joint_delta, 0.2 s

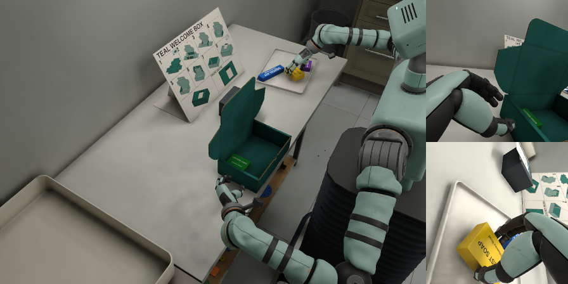R joints 18 72 -12 106 102 -64 -27, 481 -359 884, 24 -14 -96, 50 87 0, 49, tips 13 8 105, 18 69 106, 3 69 106. L joints -11 58 22 105 145 -66 12, 394 368 966, 3 -89 -46, -98 6 -18, 31, tips 13 -17 105, 17 -61 105, 3 -61 105. Torso joints 231. Base. Camera 112 965 1860, 35 -58 -73, -86 -51 0

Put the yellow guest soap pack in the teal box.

R519541518519545474533485t500504500i500499500m500499500 L500499499499500500499500t500500500i500500500m500500500 B500500500
